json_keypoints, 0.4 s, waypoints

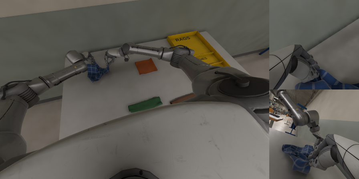R 679 28 884, 3 50 -86, 40 78 47, 0, tips 17 41 136, 27 55 136, 8 52 136, -11 47 60. L 787 158 831, 9 -15 -98, -99 13 -11, 0, tips 17 -41 134, 26 -57 136, 7 -57 135, -11 -44 71. Base. Camera 116 -19 1461, 41 -14 -90, -31 -95 0
{"right": {"points": [675.7, -32.2, 987.3, 674.8, 20.4, 879.0, 682.9, 36.1, 888.4], "thumb": [16.9, 41.4, 135.5], "index": [27.2, 54.9, 136.0], "middle": [8.1, 52.1, 135.9], "ring": [-10.8, 47.0, 60.2]}, "left": {"points": [777.1, 176.0, 948.7, 777.6, 159.3, 829.4, 797.3, 156.6, 831.6], "thumb": [17.0, -41.5, 134.4], "index": [25.6, -57.0, 135.7], "middle": [6.6, -57.3, 135.3], "ring": [-10.7, -43.5, 71.5]}, "base": [0.0, 0.0, 0.000]}

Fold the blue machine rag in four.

{"right": {"points": [675.8, -32.3, 987.3, 674.9, 20.3, 879.0, 683.0, 36.0, 888.4], "thumb": [19.8, 63.8, 127.6], "index": [23.2, 45.0, 132.1], "middle": [5.7, 42.3, 130.5], "ring": [-10.8, 46.3, 60.3]}, "left": {"points": [775.1, 176.9, 948.6, 775.5, 160.2, 829.3, 795.3, 157.5, 831.5], "thumb": [17.9, -48.2, 134.1], "index": [25.7, -51.5, 134.8], "middle": [6.6, -51.2, 135.7], "ring": [-10.7, -43.5, 71.8]}, "base": [0.0, 0.1, 0.000]}
